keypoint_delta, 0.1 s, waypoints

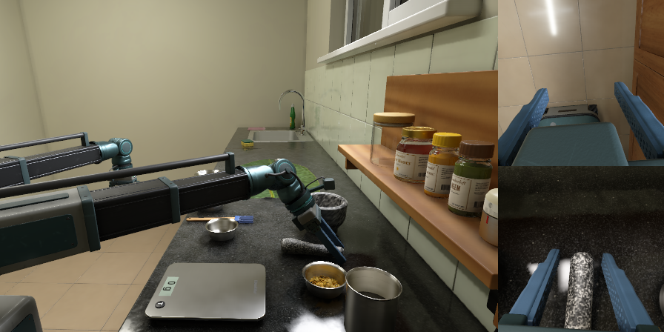R 211 396 656, 61 78 -13, -21 0 -98, 50. L -466 448 1067, 0 100 0, 100 0 -5, 80. Camera 1313, -1 26 97, 100 2 0

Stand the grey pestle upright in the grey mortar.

R498501501496498473508498525 L500501500500499500500499500
